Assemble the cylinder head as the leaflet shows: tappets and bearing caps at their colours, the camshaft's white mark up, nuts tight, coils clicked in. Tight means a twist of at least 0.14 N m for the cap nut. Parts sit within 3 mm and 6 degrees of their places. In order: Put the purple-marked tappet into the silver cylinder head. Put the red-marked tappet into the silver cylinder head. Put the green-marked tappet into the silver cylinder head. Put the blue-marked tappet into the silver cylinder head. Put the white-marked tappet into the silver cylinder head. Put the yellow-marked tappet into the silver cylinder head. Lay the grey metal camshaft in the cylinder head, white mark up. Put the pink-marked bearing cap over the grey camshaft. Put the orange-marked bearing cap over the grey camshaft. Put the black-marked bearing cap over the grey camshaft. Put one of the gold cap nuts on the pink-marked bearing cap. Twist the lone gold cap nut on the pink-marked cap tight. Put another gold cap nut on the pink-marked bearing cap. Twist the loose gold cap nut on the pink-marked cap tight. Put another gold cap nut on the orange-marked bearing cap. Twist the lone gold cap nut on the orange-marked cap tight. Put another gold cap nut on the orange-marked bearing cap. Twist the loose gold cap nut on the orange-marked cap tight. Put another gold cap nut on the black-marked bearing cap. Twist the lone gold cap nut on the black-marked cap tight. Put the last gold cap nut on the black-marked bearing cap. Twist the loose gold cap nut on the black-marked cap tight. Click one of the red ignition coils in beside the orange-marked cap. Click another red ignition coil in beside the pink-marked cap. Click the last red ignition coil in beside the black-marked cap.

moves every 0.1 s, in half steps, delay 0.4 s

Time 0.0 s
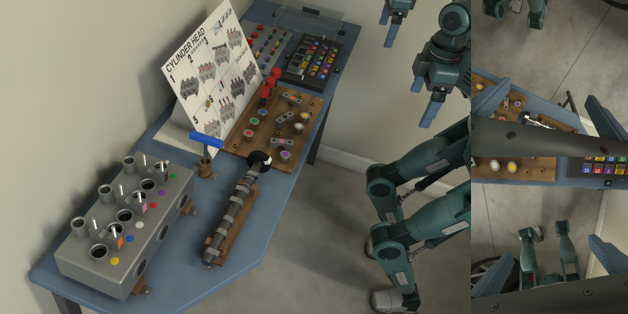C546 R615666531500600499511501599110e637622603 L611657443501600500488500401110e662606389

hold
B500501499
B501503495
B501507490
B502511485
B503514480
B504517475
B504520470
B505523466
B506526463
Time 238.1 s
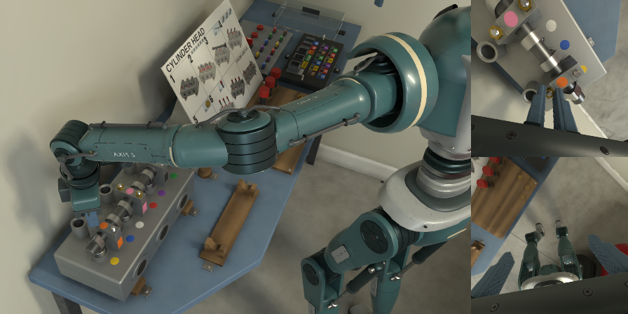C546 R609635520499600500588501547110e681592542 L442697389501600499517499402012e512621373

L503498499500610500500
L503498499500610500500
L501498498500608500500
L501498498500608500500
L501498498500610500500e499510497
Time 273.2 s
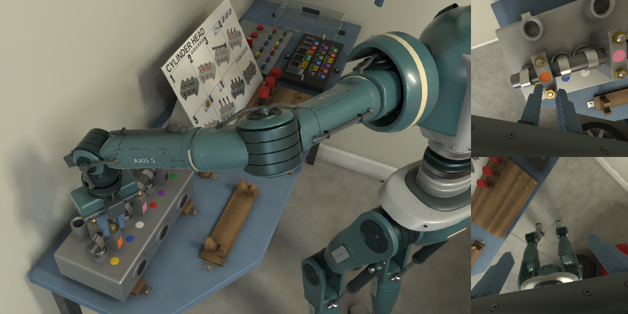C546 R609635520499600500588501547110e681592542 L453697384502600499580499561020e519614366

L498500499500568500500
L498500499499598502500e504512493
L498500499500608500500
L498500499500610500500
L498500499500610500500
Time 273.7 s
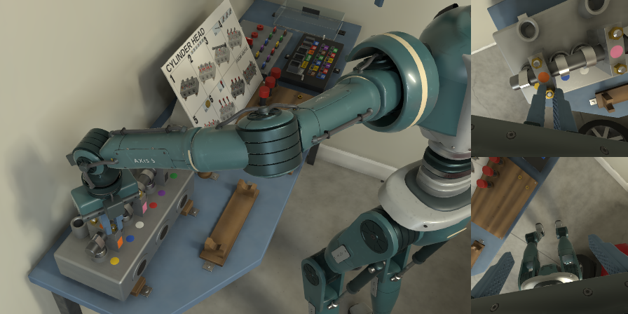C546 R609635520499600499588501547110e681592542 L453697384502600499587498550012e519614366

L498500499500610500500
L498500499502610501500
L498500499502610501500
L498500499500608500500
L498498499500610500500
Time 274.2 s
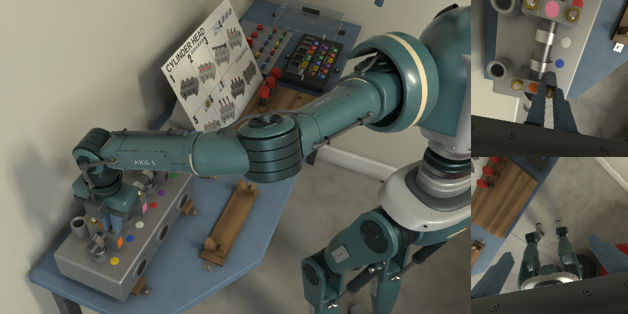C546 R609635520499600499588501547110e681592542 L453697384502600499589497455012e519616365

L498498499502610501500e504510495
L498498499502610501500
L498498499502610501500
L498498499500610500500
L498498499500610500500
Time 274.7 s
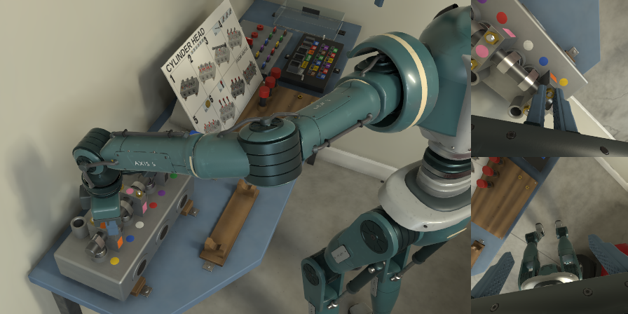C546 R609635520499600500588501547110e681592542 L453697384502600499509499400012e520617365

L498498499502610501500
L498498499502608501500
L498498499502610501500e504512495
L498498499500610500500
L498498499500610500500
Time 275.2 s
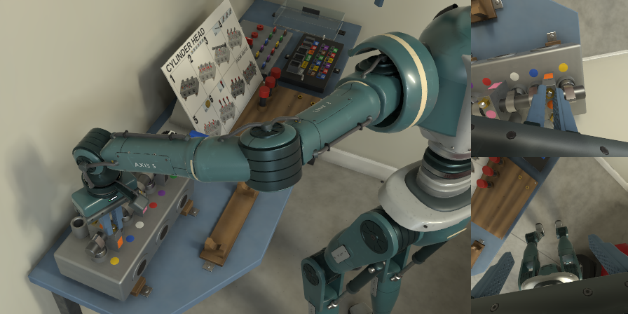C546 R609635520499600499588501547110e681592542 L453697384502600499421501439012e520619364

L498498499502608501500
L498498499502610501500
L498498499500610500500
L498498499500610500500
L498498499502610501500
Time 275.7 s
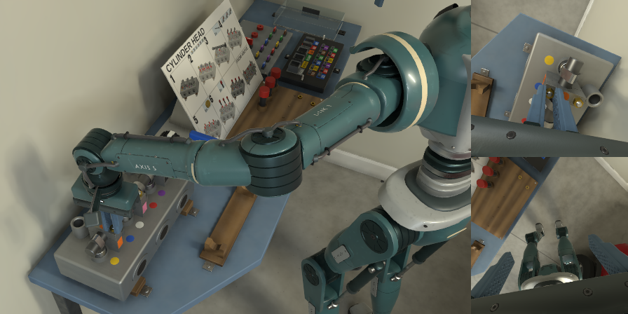C546 R609635520499600500588501547110e681592542 L453697384502600499406502534012e521621364

L498498499502586501500
L498498499499544502500
L498498499499512502500
hold
hold
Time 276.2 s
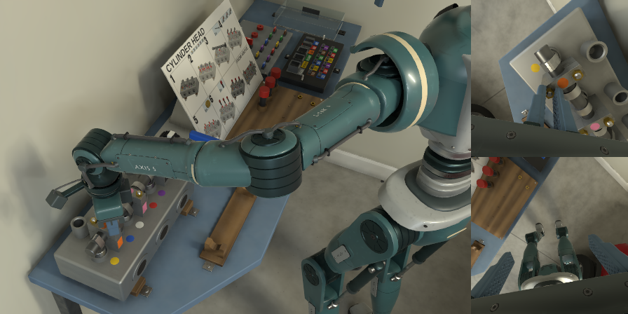C546 R609635520499600499588501547110e681592542 L453697384502600499477501597012e521621364

L498498499500498500510
L498498499500498500509
hold
hold
L502500501500476500500e503506497
L502500501499434502500
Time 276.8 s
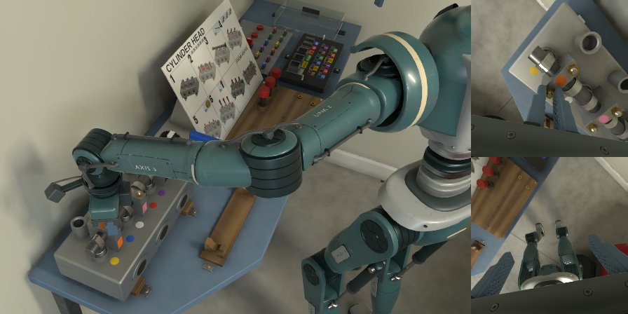C546 R609635520499600499588501547110e681592542 L453697384502600499488501599013e521622364

L501500498500402500500
L501500498500392500500
L500500500500392500500
L500500500500390500500
L500500500500390500500e497498501
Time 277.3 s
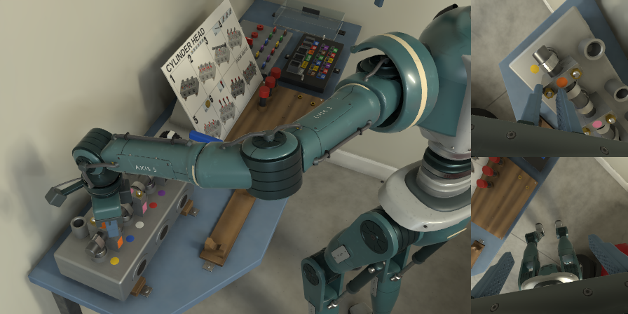C546 R609635520499600499588501547110e681592542 L453697384502600499466501594021e521622363

L500500500498390499500
L500500500498392499500
L500500500500390500500
L499500502500390500500
L500500500500390500500e500500500
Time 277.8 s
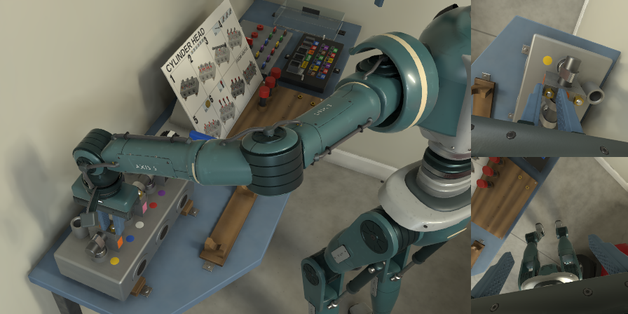C546 R609635520499600500588501547110e681592542 L453697384501600500402502522021e521620363

L500500500500390500500
L500500500500392500500
L500500500500392500500
L499500502500390500500
L500500500500390500500
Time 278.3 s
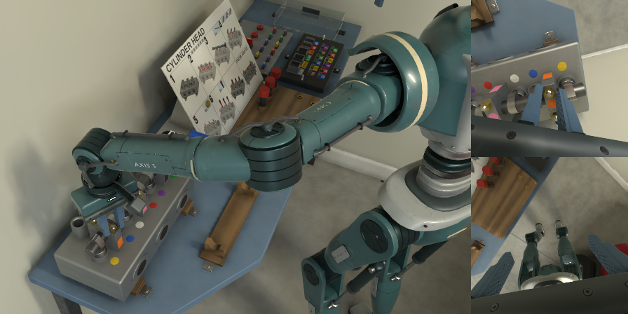C546 R609635520499600500588501547110e681592542 L453697384502600499429501429021e520619364

L500500500500390500500e500500500
L500500500500390500500
L500500500500392500500
L500500500500390500500
L500500500498390499500
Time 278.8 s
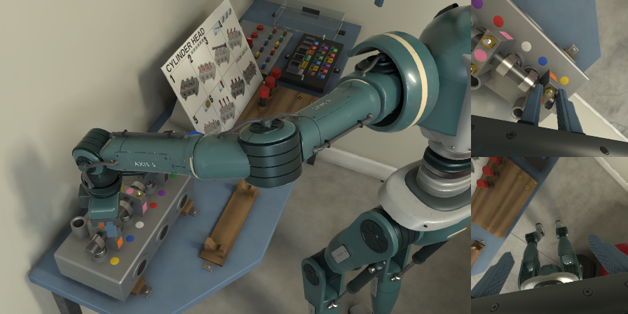C546 R609635520499600500588501547110e681592543 L453697384502600499522499402021e520618365

L500500500498390499500
L500500500500390500500
L500500500499392502500
L500500500499390502500e500496500
L500500500500414500500
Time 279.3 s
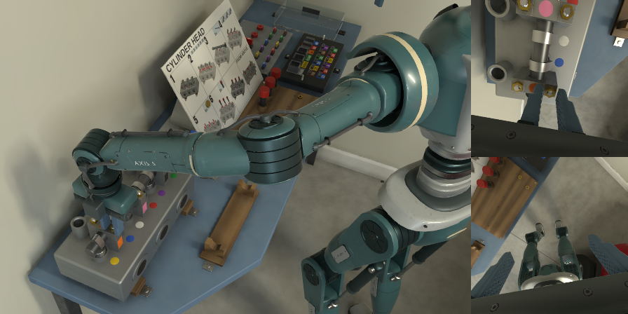C546 R609635520499600500588501547110e681592542 L453697384502600499594498466021e519616365

L500500500500456500500
hold
hold
L500498500500502500479
hold
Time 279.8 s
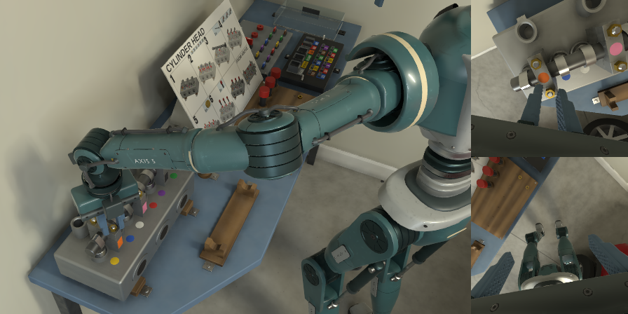C546 R609635520499600500588501547110e681592542 L453697384502600499583499556021e519615366

L500500500
hold
hold
hold
L498500499500524500500
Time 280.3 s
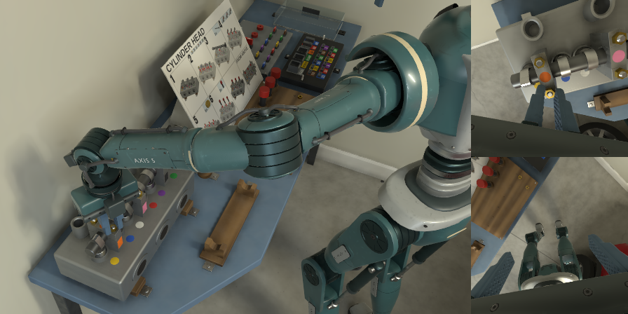C546 R609635520499600500588501547110e681592542 L453697384502600499580499561013e519614366

L498500499500566500500
L498500499500598500500
L498500499500610500500
L498500499500610500500
L498500499500610500500e504510495
L498500499500610500500
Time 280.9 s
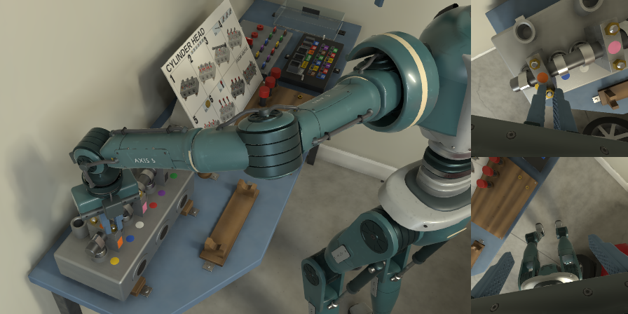C546 R609635520499600499588501547110e681592542 L453697384502600499591499542012e519615366

L498500499501610498500
L498500499501610498500
L498500499500612500500
L498500499502610501500
L498500499502610501500
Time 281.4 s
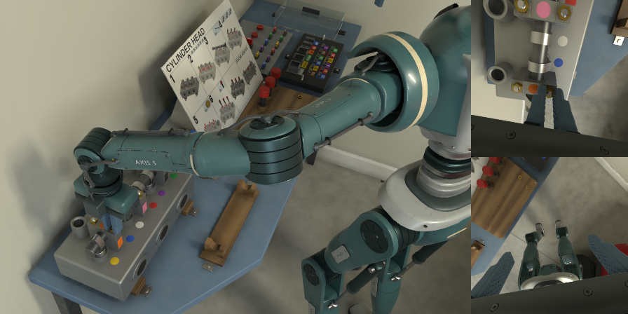C546 R609635520499600499588501547110e681592542 L453697384501600499585498447012e520617365

L498500499500610500500e504514495
L498500499500610500500
L498500499502612501500
L498500499502612501500
L498500499500610500500
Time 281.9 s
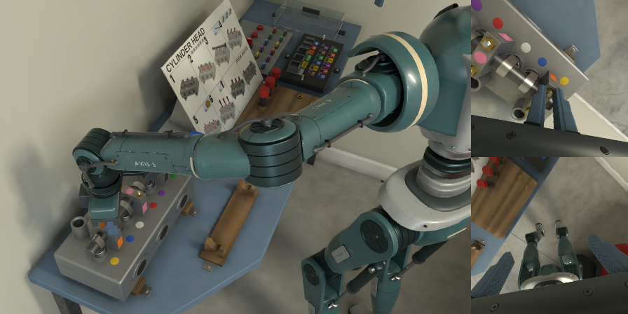C546 R609635520499600499588501547110e681592542 L453697384502600499501499400012e520618365

L498500499500610500500
L498500499502610501500
L498500499502612501500
L498500499500610500500
L498500499500610500500
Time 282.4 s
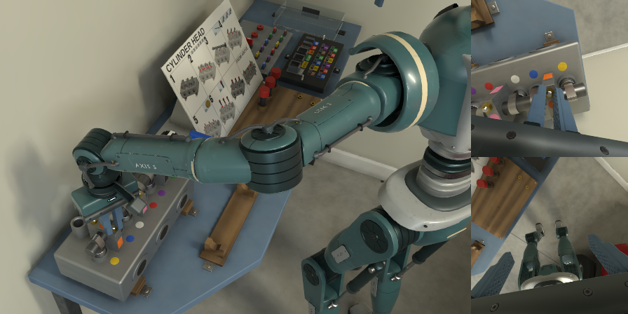C546 R609635520499600499588501547110e681592542 L453697384502600499416501446012e520620364

L500500500500610500500e503508497
L500500500500610500500
L500500500502610501500
L500500500502610501500
L500500500500586500500
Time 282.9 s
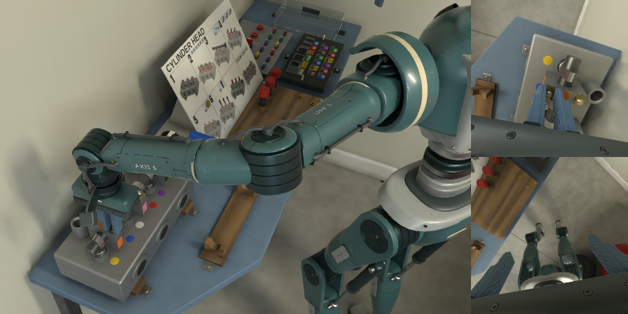C546 R609635520499600499588501547110e681592542 L453697384502600499409502542012e520620364

L500500500500544500500
hold
hold
hold
hold
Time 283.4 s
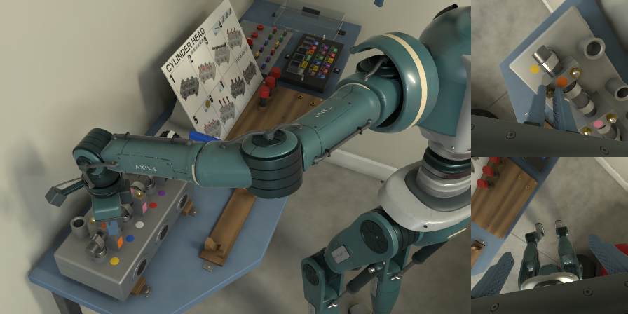C546 R609635520499600499588501547110e681592542 L453697384502600499481501598012e521622363

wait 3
L500502500500500500510
L500502500500500500509
hold
hold
L500498500500476500500
L500498500500434500500e501506498
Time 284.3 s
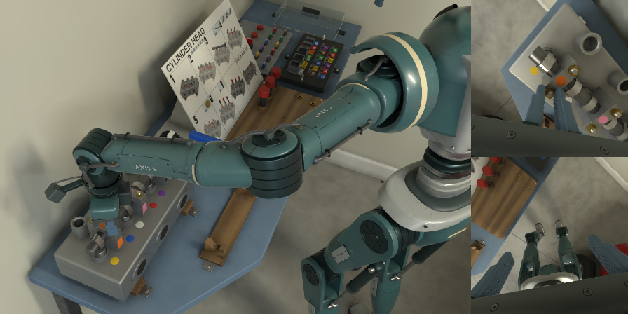C546 R609635520499600499588501547110e681592542 L453698384502600499486501599019e521622363

L500500500500402500500
L500500500500392500500
L500500500500390500500
L500500500500390500500
L500500500500390500500
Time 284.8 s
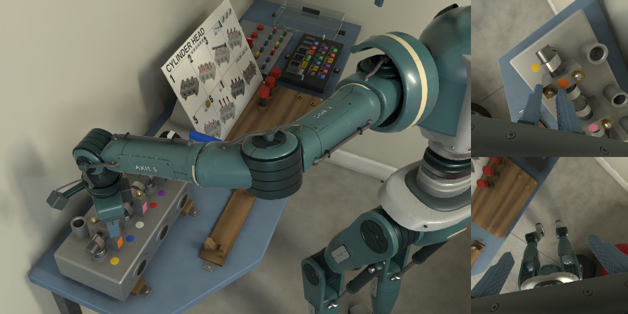C546 R609635520499600500588501547110e681592542 L453697384502600499456501590021e521622363

L500500500498390499500
L500500500498390499500
L500500500500390500500
L500500500500390500500e500500500
L500500500500390500500
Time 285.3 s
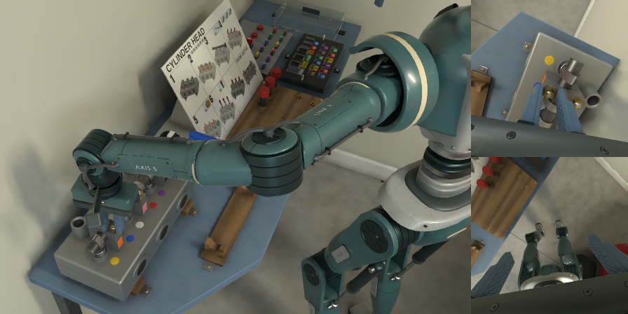C546 R609635520499600500588501547110e681592542 L453697384502600500401502511021e521621363

L499500502500392500500
L500500500500390500500
L500500500500390500500
L500500500500390500500
L500500500500390500500e500498500
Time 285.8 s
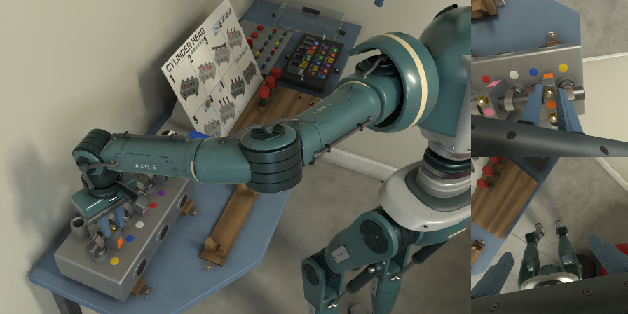C546 R609635520499600499588501547110e681592542 L453697384502600499438501422021e520620364

L500500500500390500500
L500500500500390500500
L500500500500390500500
L499500502498390499500
L500500500498390499500
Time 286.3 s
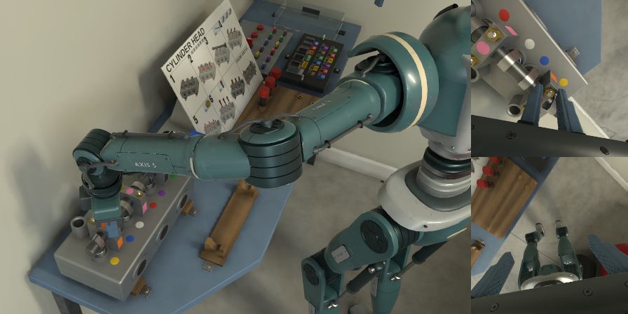C546 R609635520499600500588501547110e681592542 L453697384502600499533499405021e520618365

L500500500500390500500e500500500
L500500500500390500500
L500500500500390500500
L500500500499390502500
L500500500499416502500
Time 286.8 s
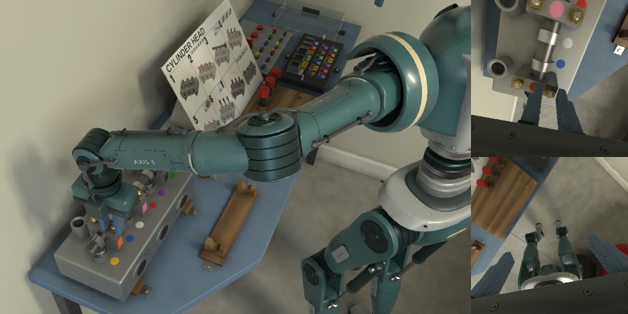C546 R609635520499600500588501547110e681592542 L453697384502600499597498477021e519616366

L500500500500458500500
hold
hold
L500500500500500500479
hold
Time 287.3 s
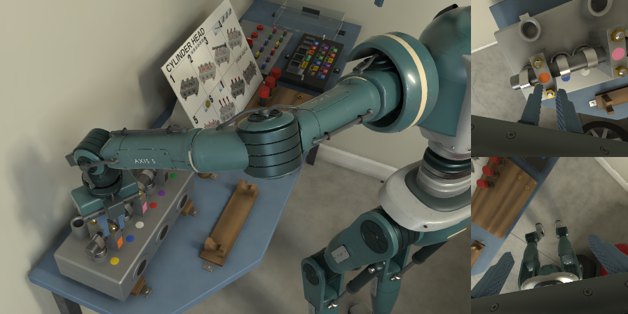C546 R609635520499600500588501547110e681592542 L453697384502600499580499560021e519615366

hold
hold
L498500499500526500500
L500500500500570500500
L498500499500602500500
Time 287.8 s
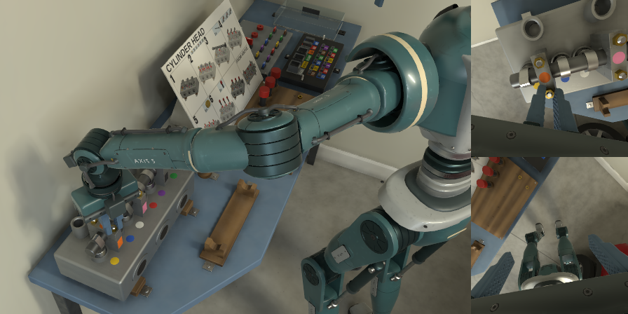C546 R609635520499600500588501547110e681592542 L453697384502600499578499562012e519615366

L498500499500612500500
L498500499500612500500
L498500499500614500500e504510495
L498500499500614500500
L498500499500612500500
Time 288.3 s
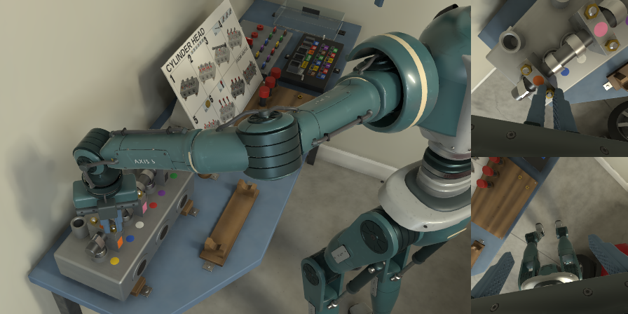C546 R609635520499600499588501547110e681592542 L453697384502600499599498513012e519615366

L498500499502612501500
L498500499502614501500
L498500499500614500500
L498500499500614500500e501514496
L498500499500614500500
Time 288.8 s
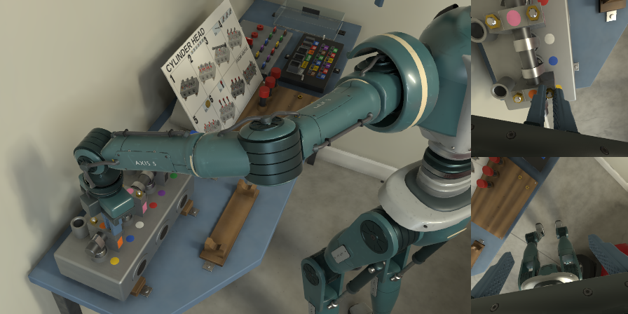C546 R609635520499600500588501547110e681592542 L453698384502600499562498422012e520617365

L498500499500612500500
L498500499500612500500
L497500501500612500500
L497498501500612500500
L497498501502612501500
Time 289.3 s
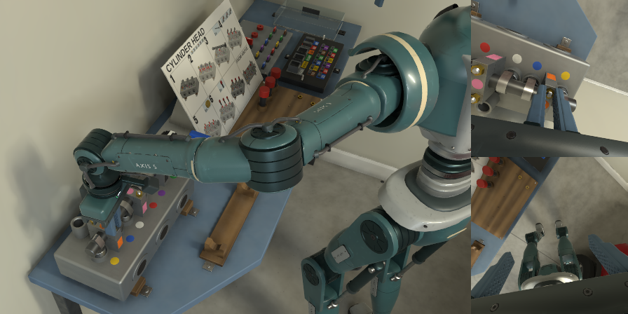C546 R609635520499600500588501547110e681592542 L453698384502600499463500407012e520619364

L497498501502614501500
L497498501500614500500
L499498502500614500500e501508498
L499498502500612500500
L500498500500588500500
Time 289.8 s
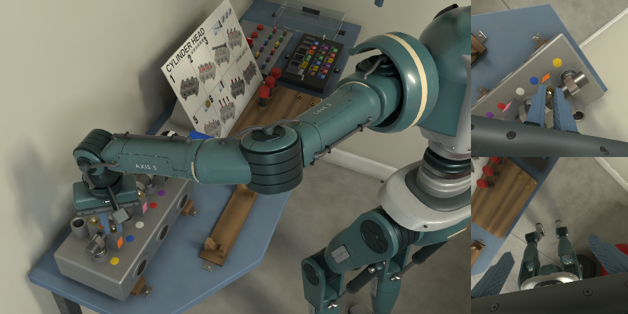C546 R609635520499600500588501547110e681592542 L453698384502600499401502483012e521620364

L500498500500546500500
hold
hold
L500498500500504500500
hold
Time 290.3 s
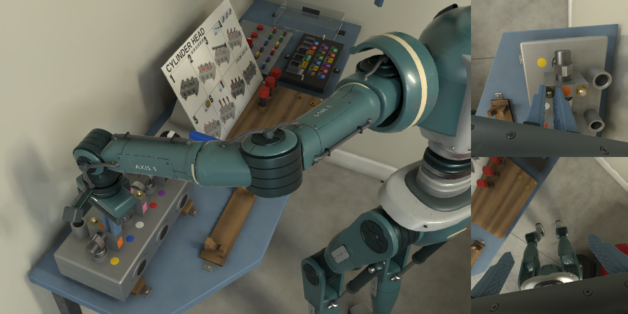C546 R609635520499600500588501547110e681592542 L453698384502600499425502566012e521621363

L500498500500502500511
hold
L500500500
hold
hold
hold
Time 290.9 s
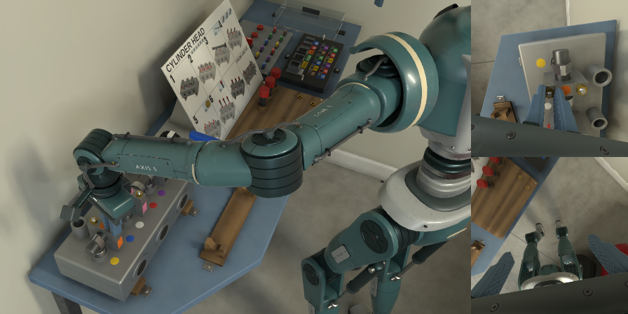C546 R609635520499600500588501547110e681592542 L453697384501600499427502568018e521621363

L497486501500498500500
L492474504500494500500
L478480509500480500500
L465492516500468500500
L457502519500464500500
L461508516500464500500
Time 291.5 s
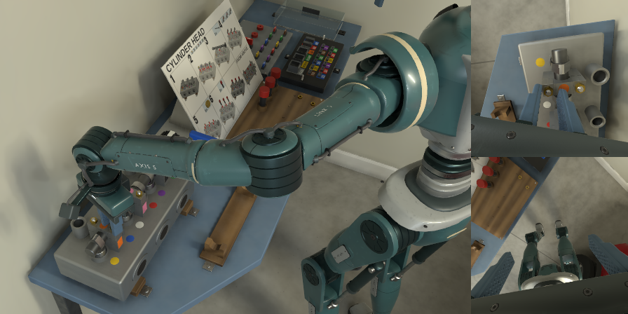C546 R609635520499600500588501547110e681592542 L452696384501600499426502568023e521621363

L473516512500472500500
L485522506500482500500
hold
L498506499
hold
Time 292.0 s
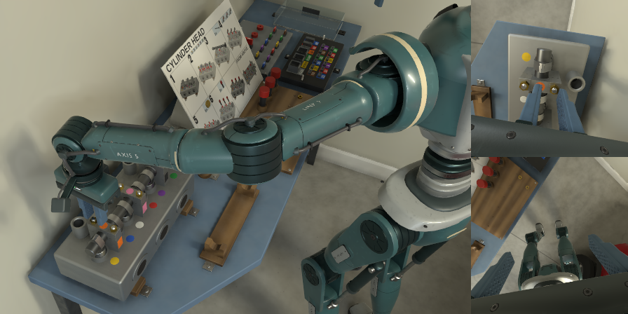C546 R609635520499600500588501547110e681592542 L443695388502600499410502544023e514623371

L500500500500500500477
hold
hold
L500500500
hold
hold
